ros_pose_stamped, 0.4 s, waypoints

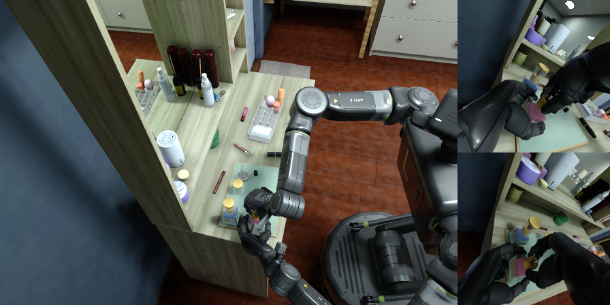R 549 21 92, 0 1 -100, 69 -72 0, 21, tips 14 29 124, 24 64 125, 6 64 124, -10 40 58, -22 40 53. L 550 27 55, -14 -93 -34, -99 15 0, 47, tips 16 -16 124, 24 -78 125, 6 -78 125, -10 -43 56, -22 -41 51. Base. Camera 534 505 1154, 8 -56 -82, -100 -2 -9
right_pose: {position: {x: 0.5487, y: 0.0207, z: 0.0916}, orientation: {x: -0.928, y: -0.372, z: -0.003, w: 0.001}}
right_gripper: {position: 0.0205}
right_thumb: {thumb_x: 0.0137, thumb_y: 0.0285, thumb_z: 0.1238}
right_index: {index_x: 0.0237, index_y: 0.0643, index_z: 0.1253}
right_middle: {middle_x: 0.0064, middle_y: 0.0638, middle_z: 0.1244}
right_ring: {ring_x: -0.0097, ring_y: 0.0402, ring_z: 0.0579}
right_little: {little_x: -0.0215, little_y: 0.0404, little_z: 0.0527}
left_pose: {position: {x: 0.5503, y: 0.0270, z: 0.0550}, orientation: {x: 0.534, y: -0.620, z: 0.374, w: 0.436}}
left_gripper: {position: 0.0471}
left_thumb: {thumb_x: 0.0157, thumb_y: -0.0158, thumb_z: 0.1244}
left_index: {index_x: 0.0237, index_y: -0.0776, index_z: 0.1251}
left_middle: {middle_x: 0.0065, middle_y: -0.0782, middle_z: 0.1253}
left_ring: {ring_x: -0.0101, ring_y: -0.0431, ring_z: 0.0562}
left_little: {little_x: -0.0224, little_y: -0.0414, little_z: 0.0505}
base: {forward: 0.0000, left: 0.0000, turn_left: 0.000}

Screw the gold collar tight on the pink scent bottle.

right_pose: {position: {x: 0.5491, y: 0.0213, z: 0.0911}, orientation: {x: -0.999, y: -0.045, z: 0.003, w: -0.001}}
right_gripper: {position: 0.0201}
right_thumb: {thumb_x: 0.0140, thumb_y: 0.0279, thumb_z: 0.1239}
right_index: {index_x: 0.0236, index_y: 0.0648, index_z: 0.1253}
right_middle: {middle_x: 0.0064, middle_y: 0.0639, middle_z: 0.1242}
right_ring: {ring_x: -0.0098, ring_y: 0.0403, ring_z: 0.0578}
right_little: {little_x: -0.0216, little_y: 0.0398, little_z: 0.0529}
left_pose: {position: {x: 0.5496, y: 0.0270, z: 0.0547}, orientation: {x: 0.534, y: -0.621, z: 0.374, w: 0.436}}
left_gripper: {position: 0.0321}
left_thumb: {thumb_x: 0.0163, thumb_y: -0.0338, thumb_z: 0.1214}
left_index: {index_x: 0.0228, index_y: -0.0678, index_z: 0.1236}
left_middle: {middle_x: 0.0059, middle_y: -0.0689, middle_z: 0.1234}
left_ring: {ring_x: -0.0102, ring_y: -0.0432, ring_z: 0.0561}
left_little: {little_x: -0.0221, little_y: -0.0414, little_z: 0.0504}
